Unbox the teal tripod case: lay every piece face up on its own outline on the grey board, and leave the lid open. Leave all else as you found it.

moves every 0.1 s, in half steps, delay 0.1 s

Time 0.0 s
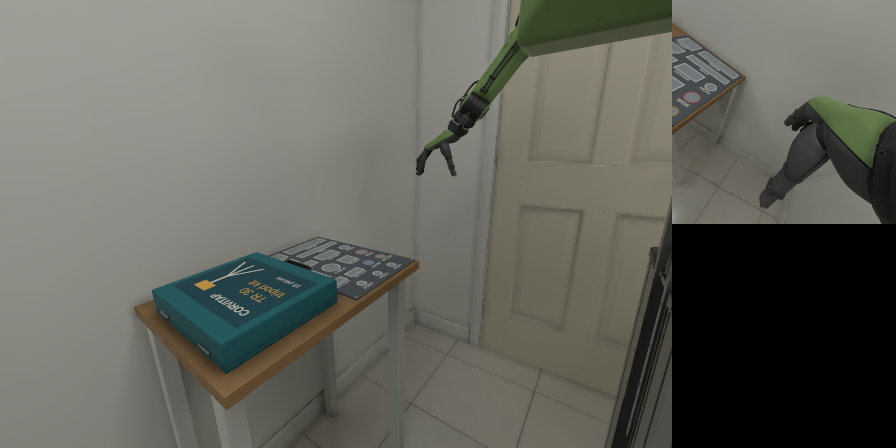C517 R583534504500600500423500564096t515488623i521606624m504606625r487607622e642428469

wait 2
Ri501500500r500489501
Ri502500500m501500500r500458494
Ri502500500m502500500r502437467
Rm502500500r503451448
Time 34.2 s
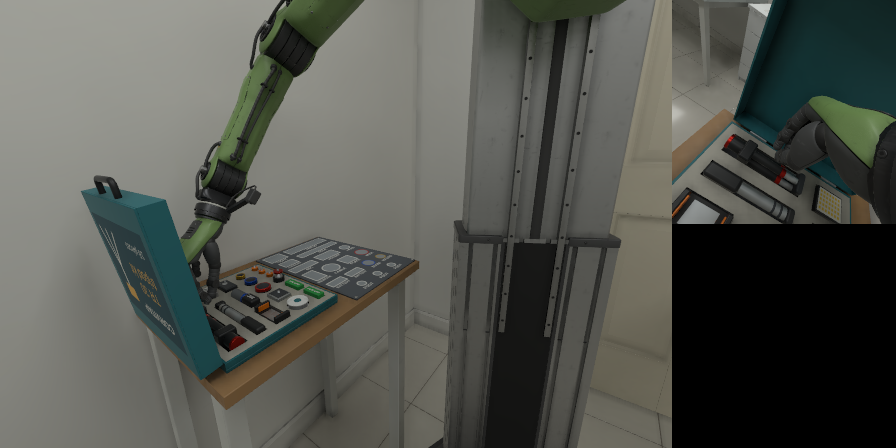C517 R438568375511599499440506420000t515540624i524554626m506551625r490540565e482458411

Rt501507497i499495498m500496498r500500499
R502512500499502504500t500503498i499499499m500499499r500500499
R502528500498506508500t500494500i501507500m500508500
R502538500498508510500t500486501i502515501m500516501r500500501
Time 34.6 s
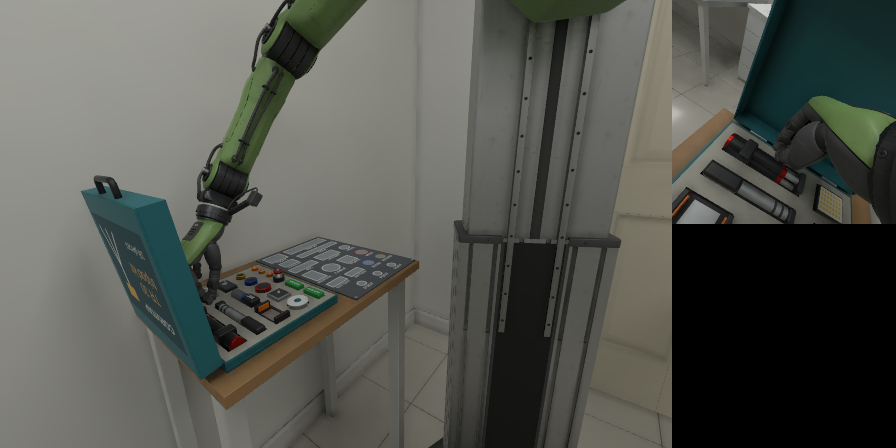C517 R439570375509600498439504421000t515542624i523552625m506551625r490540565e482459412

R504538501499508510500t500485501i500515500m500515500
R504528501
Rm500504500
Ri500501500
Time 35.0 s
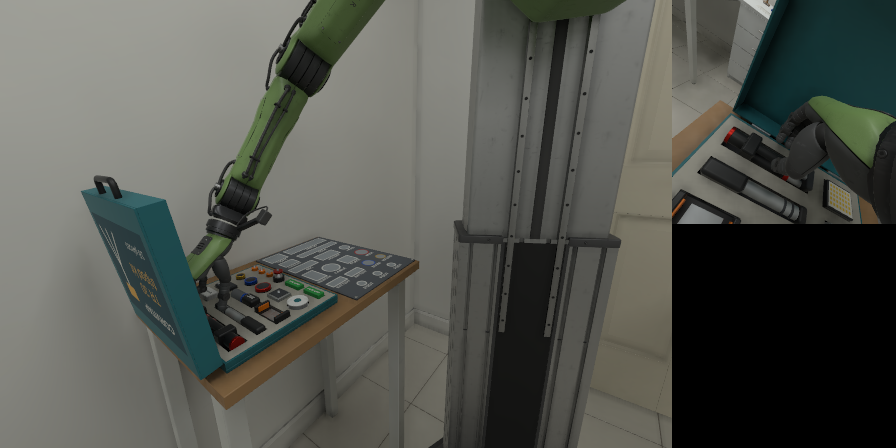C517 R439576375504600497435500424025t515527624i524568625m506567625r490540566e488468411

R499500498500500500500
hold
R500510500500502502500
R500524500499502506500
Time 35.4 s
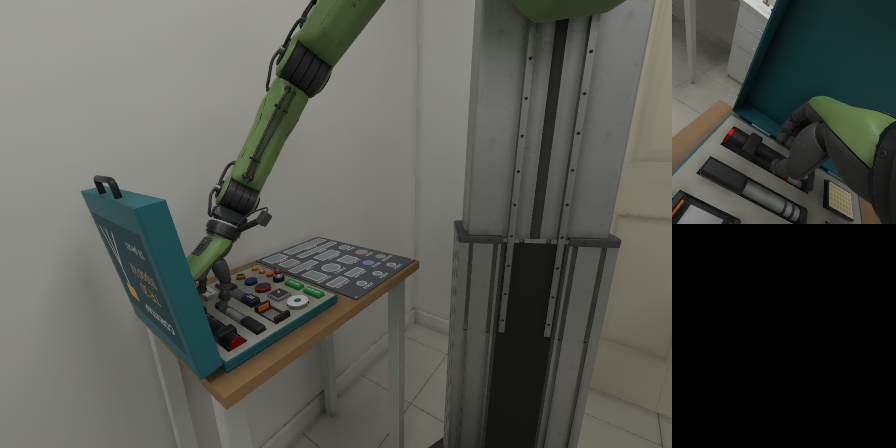C517 R439577375504600497435500424027t515526624i524568625m506568625r490540566e488468411

R500528498499502506500
R500520498499502504500
R500514500
R500510500501500502500
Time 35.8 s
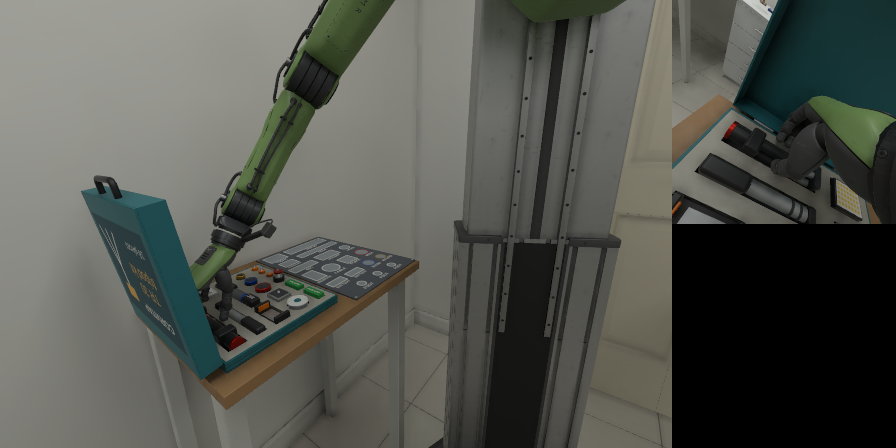C517 R439581375500600496434497425027t515526624i524568625m506568625r490540566e491474409

hold
R500502500500500500500
Rt500502500i500499500m500498500
Rt500505500i500496500m500495500
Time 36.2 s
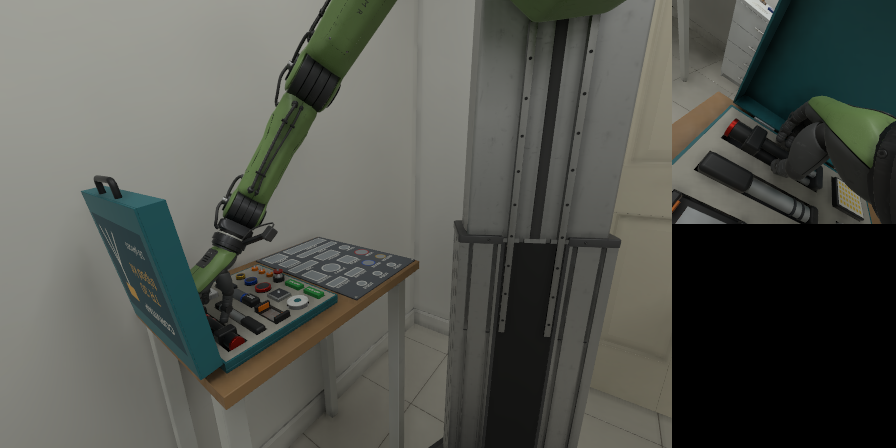C517 R439583375499600496434497425027t515526624i524568625m506568625r490540566e492476408

Rm500495500
Rt499505500i500496500m500495500
Rt499504500i500496500m500495500
Rt500504500i500496500m500495500
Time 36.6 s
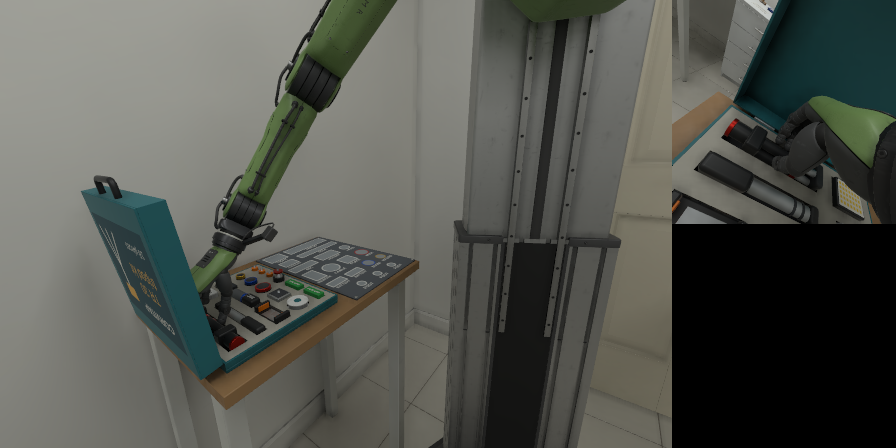C517 R439583375499600496434496425016t515532625i524563625m506562625r490540566e492476408

Rt500499500i500496500m500495500
Ri500496500m500500499
Ri500496500m500500499
Ri500495500
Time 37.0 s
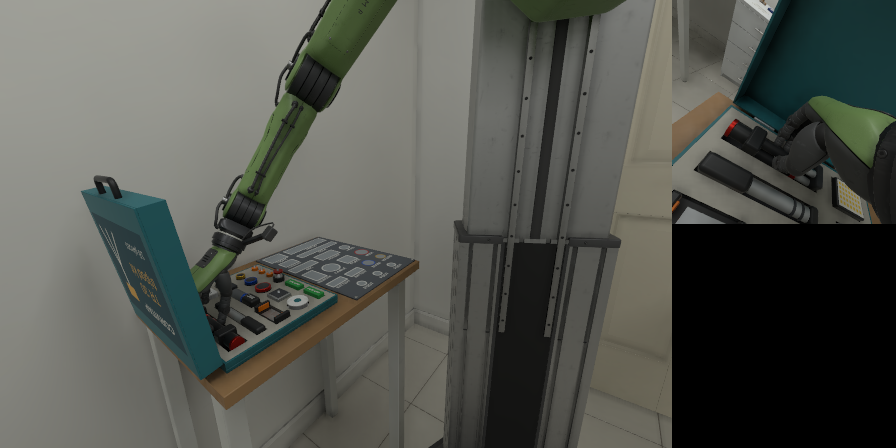C517 R439583375499600496434496425013t515531625i524559625m506559625r490540566e492476408

Rt501508498i499498499m500497499
Rt502517495i498495498m500492498r500500497
Rt503525491i498491496m499489495
Ri498489495r500500497
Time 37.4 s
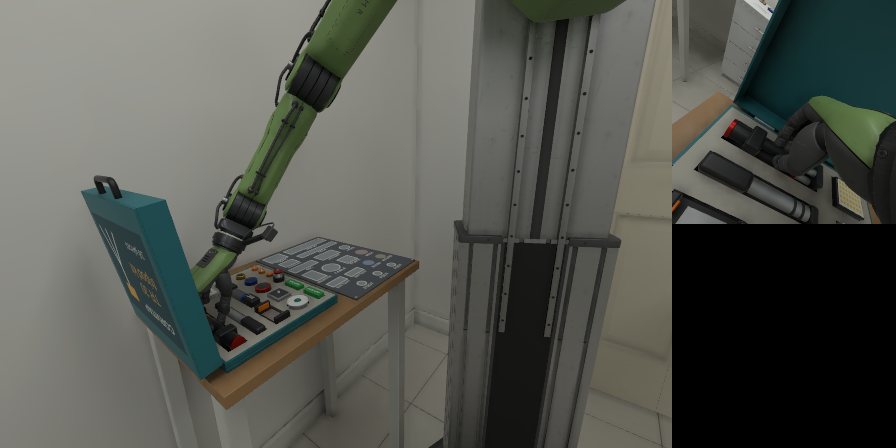C517 R439583375499600496434496425009t515533624i523558625m507558625r490540564e492476408

Rt502523491i498488495m499489495r500500497
Rr500500497
Rr500500497
Ri498489496r500500497
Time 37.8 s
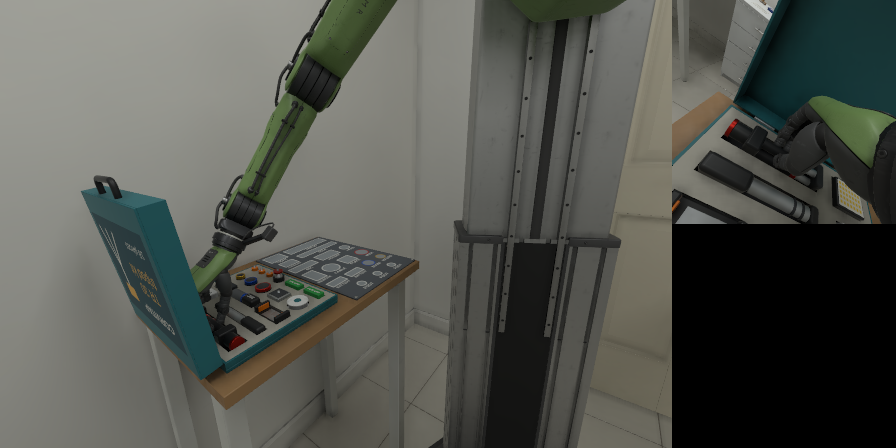C517 R439583375499600496434496425008t515534624i524557625m506557625r490541561e492476408

R500498500
R500496500r500501498
R500492500500500498500
R500486498500498498500
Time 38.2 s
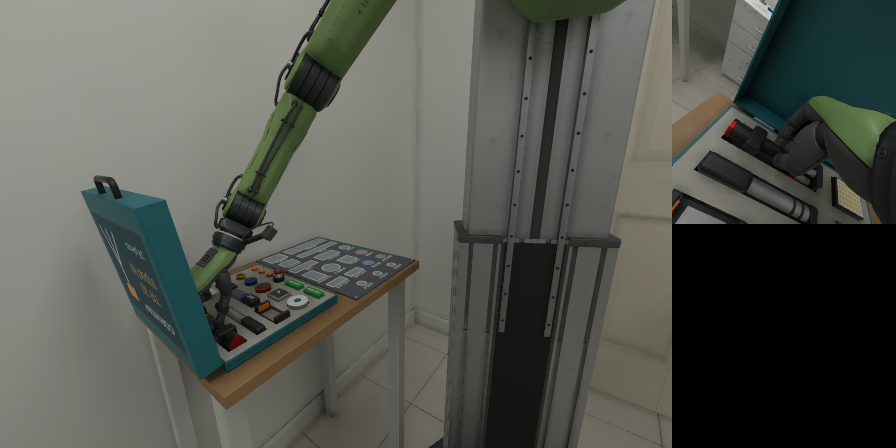C517 R439582375499600496434497425008t515534624i524557625m506558625r490541558e492475408

R500474500501496496500r500501499
R498460500500494492500
R498444500501494488500
R498436500502490484500
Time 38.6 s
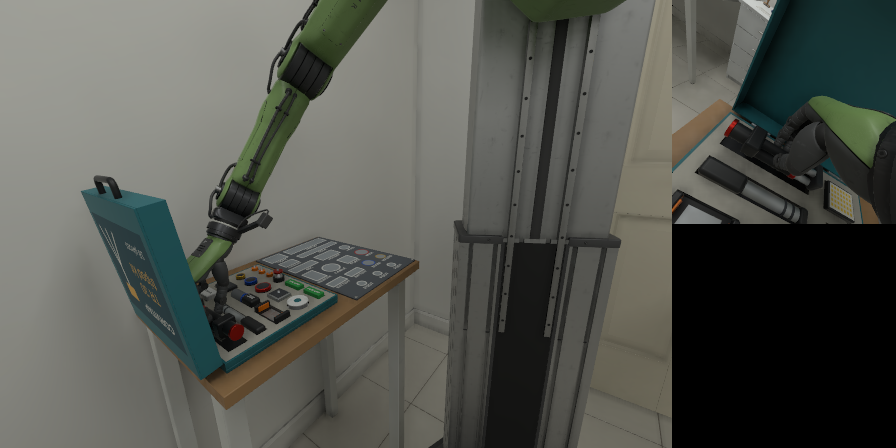C517 R439576375504600497436500423008t515534624i524557625m506558625r490542557e489470410

R500452500502492486500
R500478500
hold
hold
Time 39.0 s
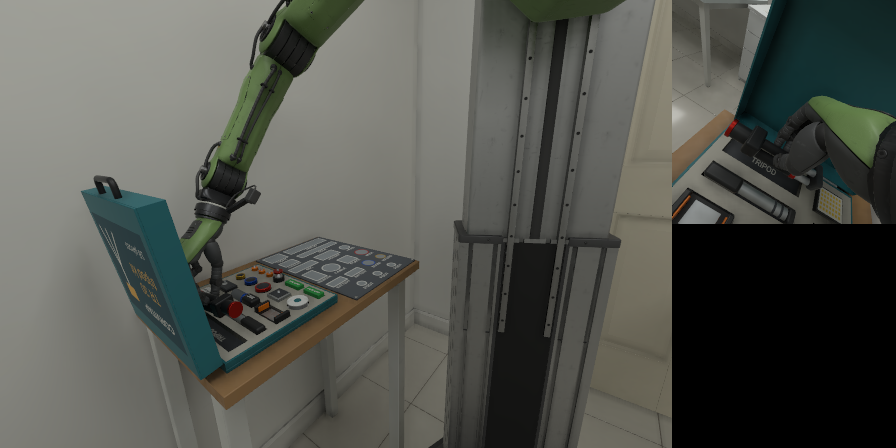C517 R439568375512599498440506420008t515534624i524557625m506558625r490542557e482458411

hold
B500500497
B500500488
B500500477
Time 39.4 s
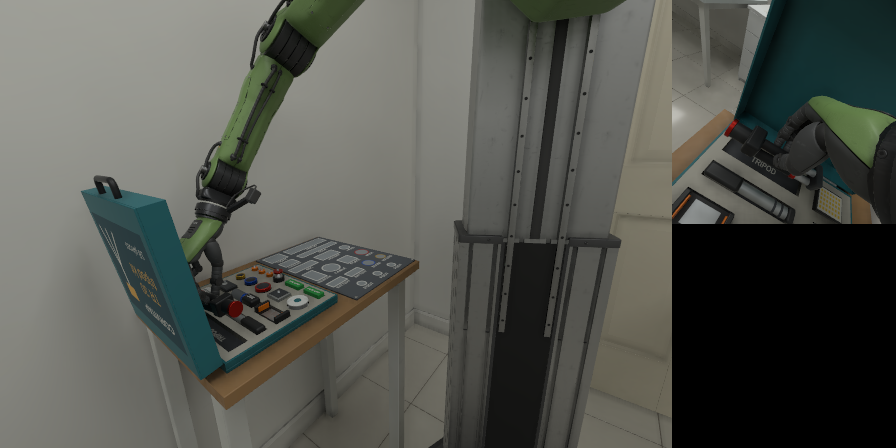C517 R439568375512599498439505421008t515534624i524557625m506558625r490542557e482458412

R501500502 B500500465
Rt502522492m499488494r500501499 B500500456
B500500447
B500500439
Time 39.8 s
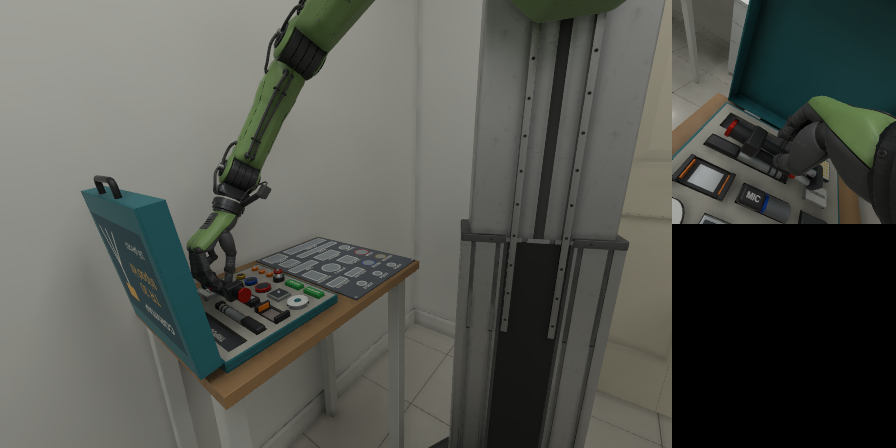C517 R440568392511599497431505428008t515534624i524557625m506557625r490543556e486458421

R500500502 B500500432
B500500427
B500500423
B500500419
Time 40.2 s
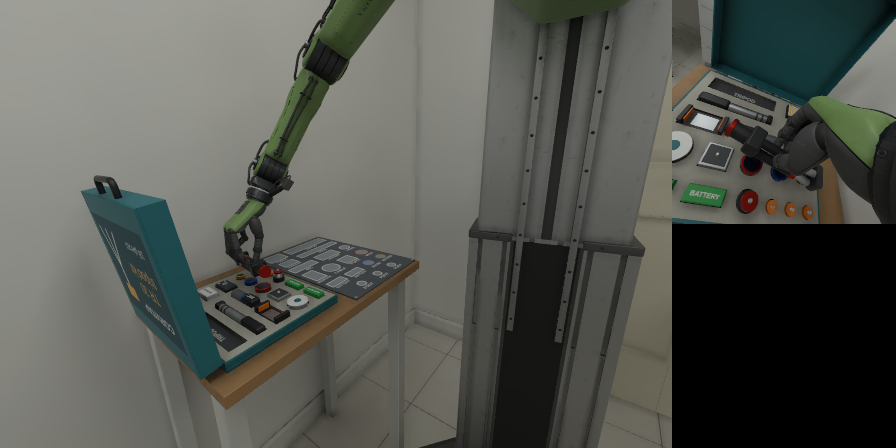C517 R448568421510599495418505443008t515534624i524557625m506557625r490543556e499459440

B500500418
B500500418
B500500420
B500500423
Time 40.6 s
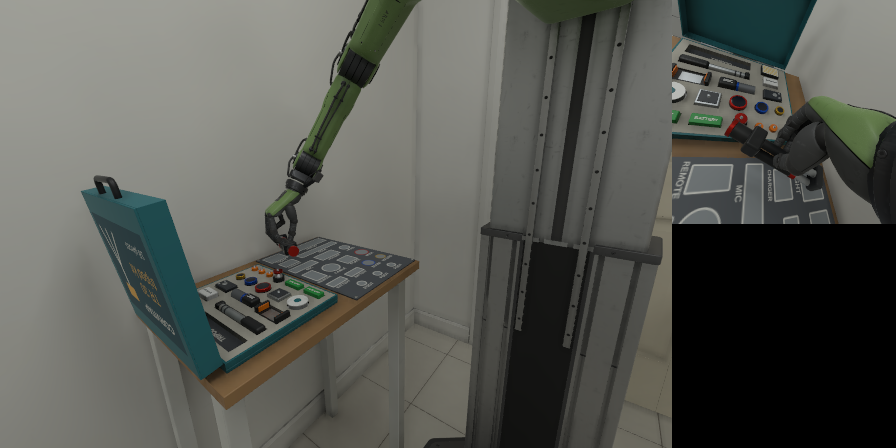C517 R465568453509599492407505464008t515534624i524557625m506557625r490543556e519459458

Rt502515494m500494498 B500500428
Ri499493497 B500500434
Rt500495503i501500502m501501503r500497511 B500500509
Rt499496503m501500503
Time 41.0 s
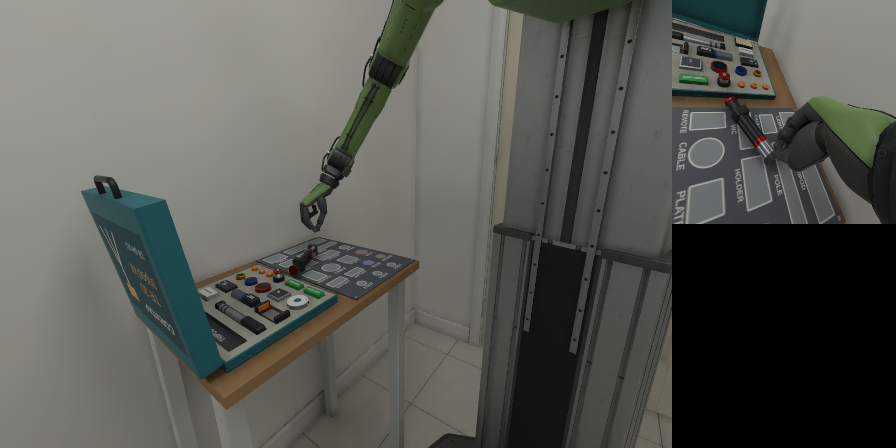C517 R485568475507599491401505484000t516545621i524552624m506550623r490543556e540459471

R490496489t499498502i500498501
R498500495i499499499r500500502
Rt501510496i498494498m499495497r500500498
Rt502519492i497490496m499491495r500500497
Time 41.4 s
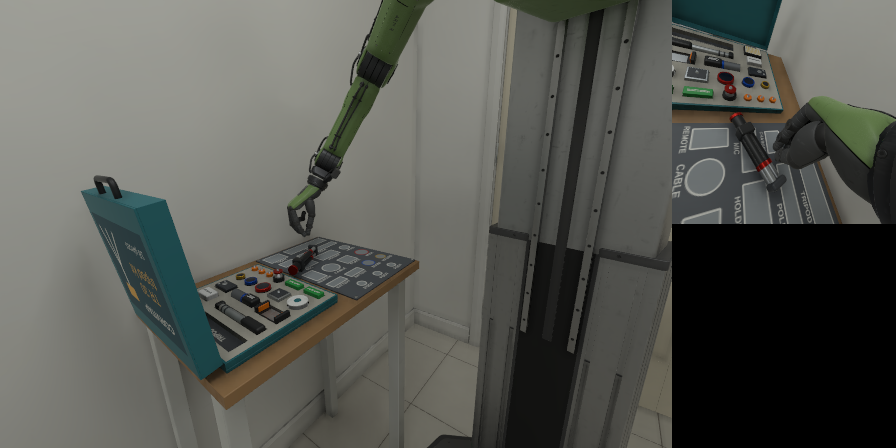C517 R475568466508599492403506476000t516541624i524552625m507550625r490540566e533458468

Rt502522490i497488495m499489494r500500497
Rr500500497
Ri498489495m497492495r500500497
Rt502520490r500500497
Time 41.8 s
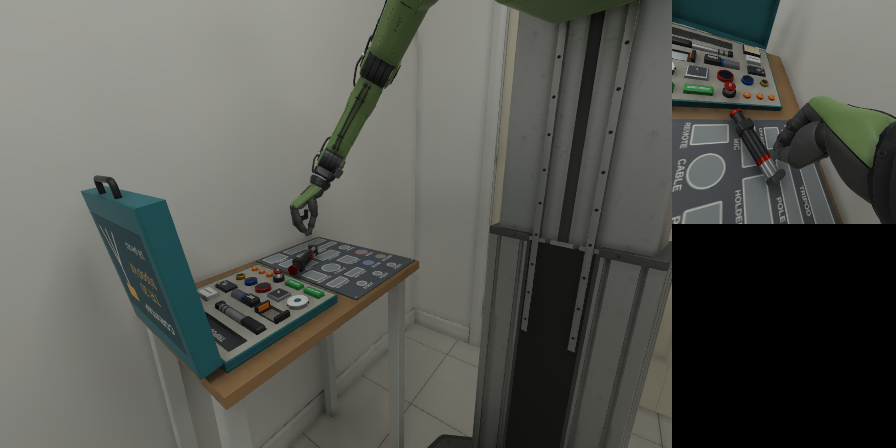C517 R477568467508599491403505476000t517544623i523551625m508548624r490540562e533459468

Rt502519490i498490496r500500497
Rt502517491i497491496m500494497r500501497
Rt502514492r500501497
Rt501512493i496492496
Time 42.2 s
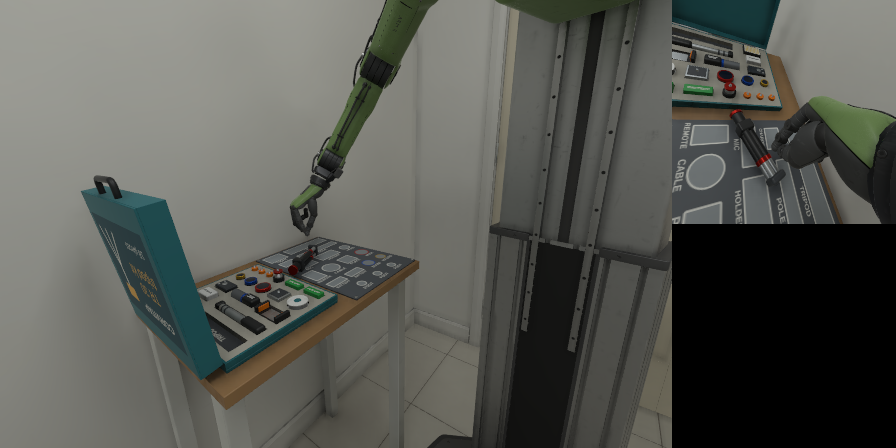C517 R477568467508599491403505476000t516549621i526550625m504545622r490541558e533459468

Rr500501499
Rt501510494i497493497m501498498r500501499
Rt500505497i499499500
Rt499489503i501517505m500492487r500500501
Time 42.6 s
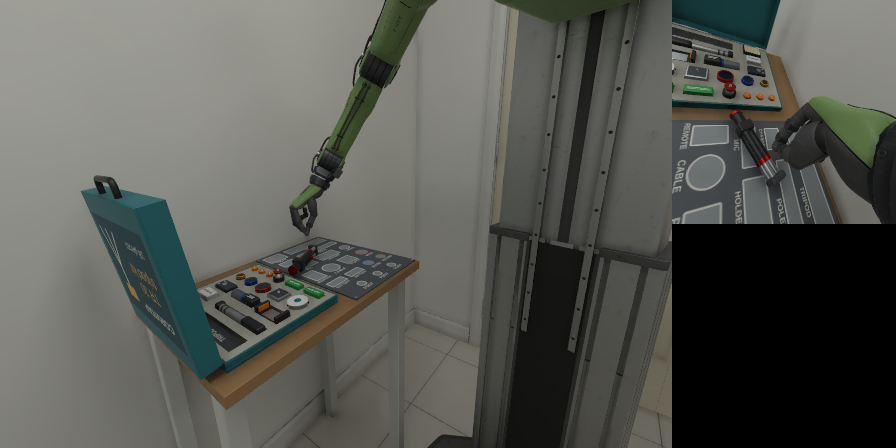C517 R477568467508599491403505476000t516549620i525551625m504545622r490542556e533459468

Rt497462506i499539503m500492470r500499504
Rt496450504i494545499m500498461r500499505
Rt497456500i494534496m501506471r500499506
Rt501472497i495520495m501506487r500499506
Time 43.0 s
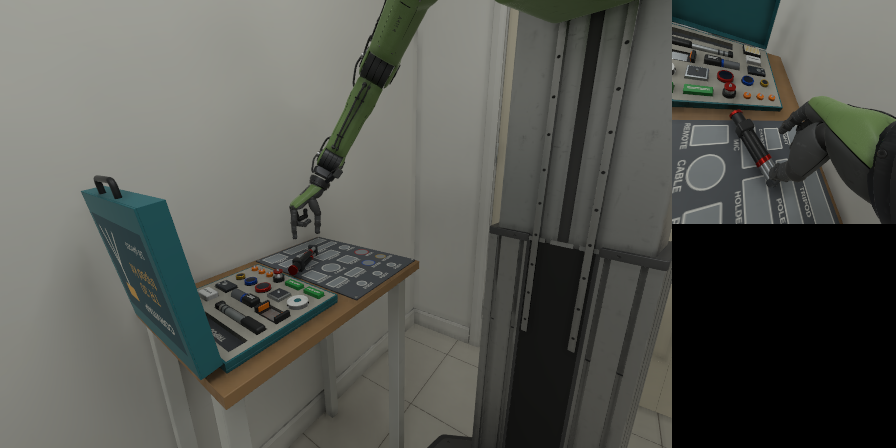C517 R477568467508599491403505476042t513509626i522593628m505539585r490541561e533459468

Rt502487498i495509497
Rt501493499m501502496
Rt500495499i497502499
Rt500497499
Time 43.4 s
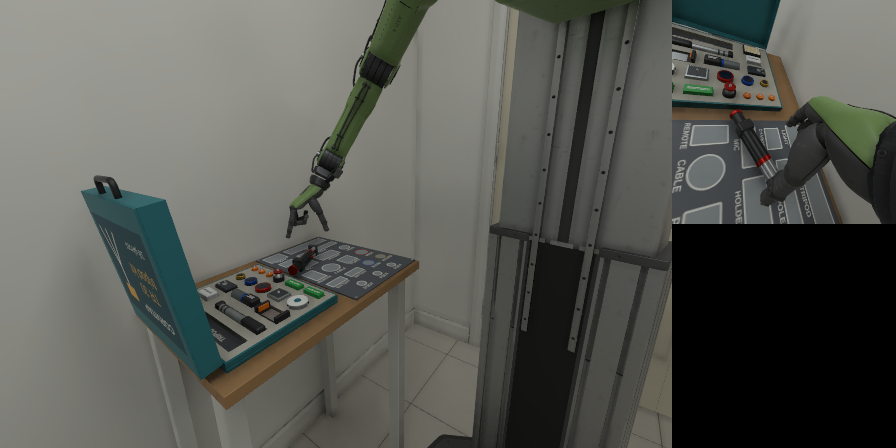C517 R477568467508599491403505476071t514489623i517606624m506544576r490540566e533459468

R499500498t500508501i499497501
R492502482501500502500t500517501i499489502m500499500
R483502462t500517502i499489502
R470504434504502505500t501514500i500488500
R462504416508504507500t501513500i500489499
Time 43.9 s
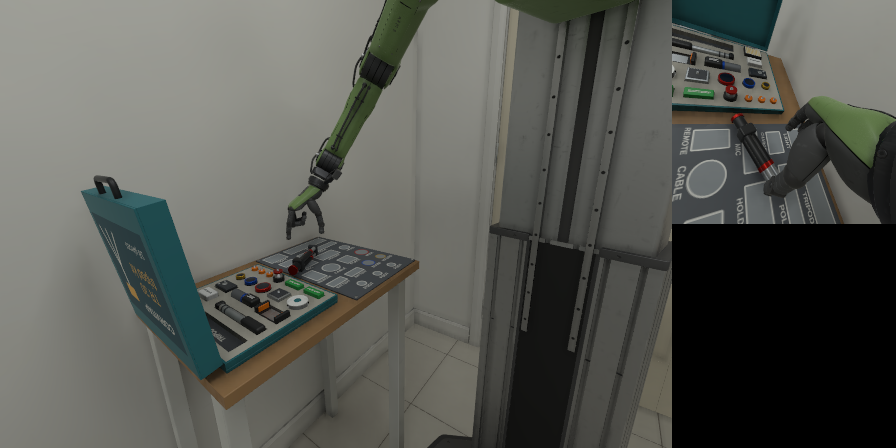C517 R475569463507599492403505476053t514502624i515596626m506544575r490540566e533459468

R460504402511504510500t500511500i500490500
R457504396512506512500t500505500i500488500
R456506395510506513500t500503500i500494500
R454506395510506513500i500495500
